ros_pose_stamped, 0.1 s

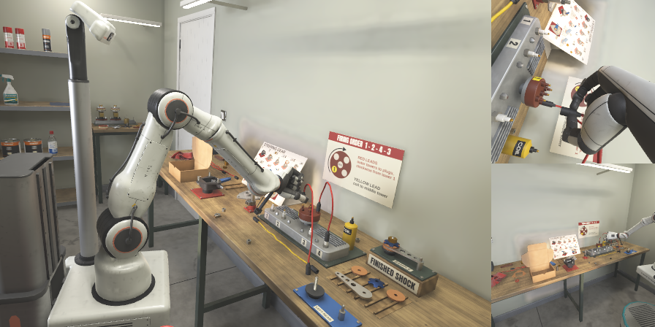R 736 267 219, 91 -4 -40, 10 99 13, 1, tips 25 50 154, 29 81 157, 9 64 89, -14 62 79, -31 60 72. Base. Camera 159 -832 681, 26 93 -27, 97 -25 8
pose: {position: {x: 0.7357, y: 0.2670, z: 0.2193}, orientation: {x: 0.077, y: 0.835, z: 0.026, w: 0.545}}
gripper: {position: 0.0015}
thumb: {thumb_x: 0.0249, thumb_y: 0.0500, thumb_z: 0.1543}
index: {index_x: 0.0286, index_y: 0.0813, index_z: 0.1566}
middle: {middle_x: 0.0091, middle_y: 0.0642, middle_z: 0.0889}
ring: {ring_x: -0.0145, ring_y: 0.0619, ring_z: 0.0792}
little: {little_x: -0.0313, little_y: 0.0597, little_z: 0.0720}
base: {forward: 0.0000, left: 0.0000, turn_left: 0.000}

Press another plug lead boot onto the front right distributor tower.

pose: {position: {x: 0.7623, y: 0.2937, z: 0.2011}, orientation: {x: 0.058, y: 0.847, z: -0.001, w: 0.529}}
gripper: {position: 0.0000}
thumb: {thumb_x: 0.0271, thumb_y: 0.0681, thumb_z: 0.1455}
index: {index_x: 0.0292, index_y: 0.0648, index_z: 0.1471}
middle: {middle_x: 0.0091, middle_y: 0.0641, middle_z: 0.0890}
ring: {ring_x: -0.0146, ring_y: 0.0620, ring_z: 0.0786}
little: {little_x: -0.0305, little_y: 0.0597, little_z: 0.0724}
